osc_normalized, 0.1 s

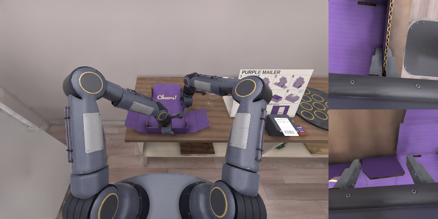R 590 -134 842, -1 5 -100, -100 -2 1, 81. L 414 -43 820, 1 -31 -95, -100 -1 -1, 3. Base. Head 0 52. Camera 47 0 1512, 61 0 -79, 0 -100 0

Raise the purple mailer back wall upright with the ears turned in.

[-0.017, 0.003, 0.002, 0.000, 0.000, 0.000, -0.47, 0.000, 0.000, 0.000, 0.000, 0.000, 0.000, 1.00, 0.000, 0.000, 0.000, 0.000, 0.000]
